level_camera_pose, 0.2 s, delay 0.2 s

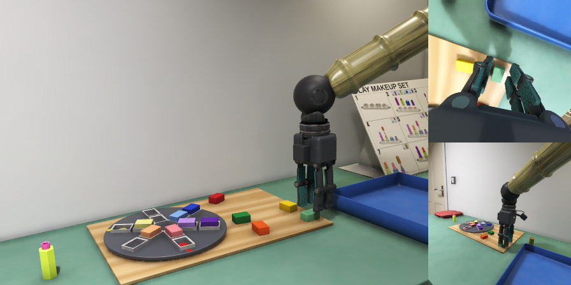R 209 319 882, 0 100 -1, 52 -1 -86, 36. Camera 371, -1 20 98, 100 5 0
R552580470500600499552499414036

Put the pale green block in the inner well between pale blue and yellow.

R552584470500600499552499415036
